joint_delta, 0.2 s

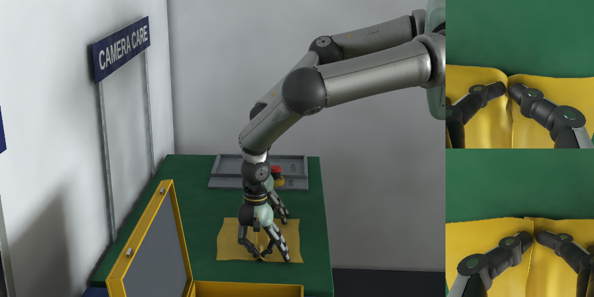R joints 80 -7 -126 54 -55 10 -34, 572 15 17, 2 -1 -100, -98 -21 -2, 2, tips 0 4 142, 23 88 141, 0 24 145, -23 79 145. L joints 83 33 -123 85 -53 -4 -25, 527 232 17, 1 0 -100, 98 20 1, 2, tips 0 -2 142, 23 -83 143, 0 -21 145, -23 -81 144. Torso joints 837. Base. Camera 193 1608 792, 27 -91 -32, -96 -28 -2

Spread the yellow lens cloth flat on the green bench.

R507506504514498494505510t500481503i500506496m500500500r500512493 L504504501508496497503510t500517503i500491495m500499501r500488492 B500500500
